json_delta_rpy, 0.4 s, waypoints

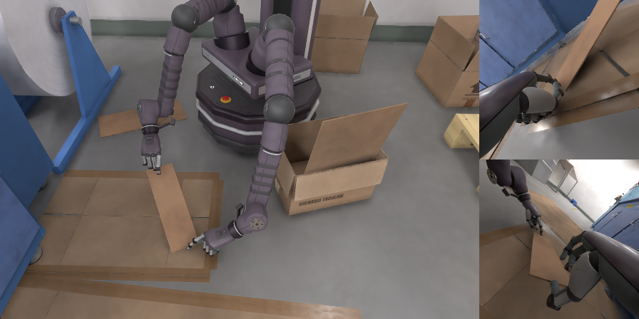R 609 197 142, 11 25 -96, 36 89 27, 27, tips 14 11 122, 15 72 122, 6 35 80, -9 32 71, -22 32 63. L 584 528 -10, 29 -12 -95, -90 30 -32, 0, tips 35 -89 106, 28 -118 140, 6 -31 67, -9 -29 61, -21 -30 57. Camera 822 1099 1081, -39 -59 -71, -84 55 0

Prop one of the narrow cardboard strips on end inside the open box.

{"right": {"position": {"x": 10.4, "y": 53.1, "z": 80.0}, "rotation": {"roll": 0.3, "pitch": -0.2, "yaw": 0.5}, "grip": 0.22, "thumb": {"thumb_x": 0.8, "thumb_y": 2.3, "thumb_z": -0.8}, "index": {"index_x": -0.2, "index_y": -0.7, "index_z": -0.2}, "middle": {"middle_x": 0.0, "middle_y": 0.0, "middle_z": 0.1}, "ring": {"ring_x": 0.0, "ring_y": 0.3, "ring_z": -0.5}, "little": {"little_x": 0.0, "little_y": 0.3, "little_z": -0.5}}, "left": {"position": {"x": -1.1, "y": -3.1, "z": -1.7}, "rotation": {"roll": 0.9, "pitch": 1.0, "yaw": -1.2}, "thumb": {"thumb_x": 0.4, "thumb_y": 0.1, "thumb_z": 0.3}, "index": {"index_x": 5.5, "index_y": 0.8, "index_z": 0.0}, "middle": {"middle_x": 0.1, "middle_y": -0.1, "middle_z": 0.5}, "ring": {"ring_x": 0.0, "ring_y": 0.0, "ring_z": -0.1}, "little": {"little_x": -0.7, "little_y": 0.7, "little_z": 0.3}}}
